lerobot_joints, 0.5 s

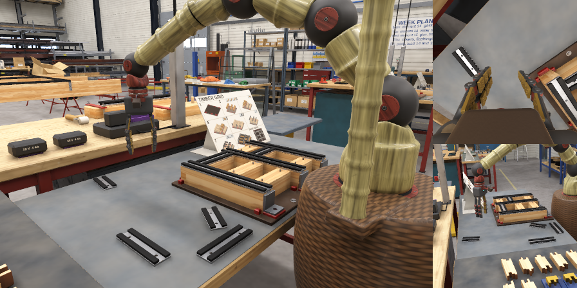R joints -26 36 24 60 0 59 50, 688 319 133, 0 -1 -100, -41 -91 1, 63. Torso joints 204. Base. Camera -300 708 436, 78 -56 -27, -58 -81 0
{"j1.pos": -25.9, "j2.pos": 36.2, "j3.pos": 24.3, "j4.pos": 59.9, "j5.pos": -0.3, "j6.pos": 59.4, "j7.pos": 50.2, "grip.pos": 48, "t1.pos": 203.7, "forward.pos": 0.0, "left.pos": 0.0, "turn_left.pos": 0.0}

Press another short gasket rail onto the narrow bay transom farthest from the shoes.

{"j1.pos": -30.0, "j2.pos": 52.9, "j3.pos": 15.4, "j4.pos": 42.7, "j5.pos": -0.1, "j6.pos": 68.3, "j7.pos": 31.8, "grip.pos": 48, "t1.pos": 203.7, "forward.pos": 0.0, "left.pos": 0.1, "turn_left.pos": 0.0}
